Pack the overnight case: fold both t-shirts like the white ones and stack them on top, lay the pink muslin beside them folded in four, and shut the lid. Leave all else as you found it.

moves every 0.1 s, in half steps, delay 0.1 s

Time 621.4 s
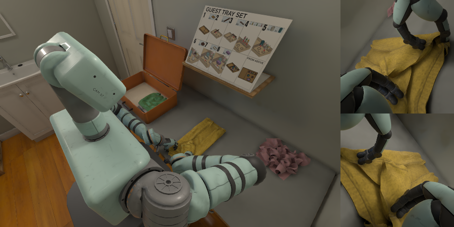C546 R511705353502600502549498587030t512518604i517560605m503560605e556623305 L489704373502600501408503461030t512482604i518439605m503439605e409653411

R500506497t503527491i500482494m500491497 Lt503470489i499519494m501510497
Rt502525490i500481494m500490497 Lt505464483i499525491m501513496
R498502496t501510496i500491497m500494499 L499502499t503478489i500517494
Rt500504499i500494499 Lt501489496i500510497m500505499
Rt500503500i499495500m500498501 Lt501492497i500508498m500503500
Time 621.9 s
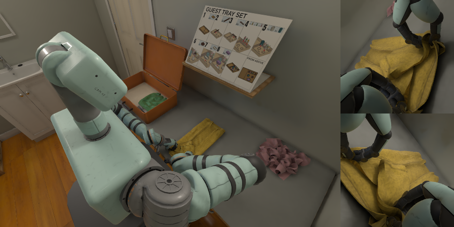C546 R511705353501600501549498587002t515536600i518549603m503553603e556623305 L489705374502600501408502461000t515462599i518451602m504449602e409653411

R500502497t500506498i499493498m500496500 Lt500491497i499509498m500503500
Rt501513495i499488496m500493499 L500500500m500504500
R501504499t501516493i500486495m501492498 Lt501488495i500512496m500506499
Rt502521489i499482492m501491497 L499502501t502481490i500516493m500508497
Rt503524486i499480491m501490497 Lt503478487i499519491m500509496
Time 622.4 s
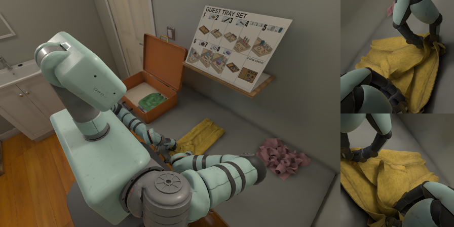C546 R511705354501600502549498587000t515536601i519547604m504549603e556622305 L489705374502600501408502461000t515463601i519452604m504451603e409652411

R500504497t503527484i497479490m500490496 L500502500t503475485i497521490m500510496
Rt503528483i497479489m500490496 Lt502474484m500510496
R501504499t504529482i498478488m500490495 L500502500t503473483i497522489
Ri498477487m500489495 L501504501m501510496
Rt504529481 Lt503472482i497523488
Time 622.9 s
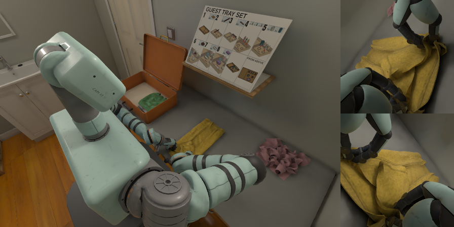C546 R511705354501600502549498587000t514537602i518547604m503546603e556622305 L489705374502600501408502461000t514462601i518452604m503454603e409652411

hold
Rt505530481i498476487 Li498524488m501510495
Rm503491496
Lt504471482m501510495
R503506497 Li497524487m501511495
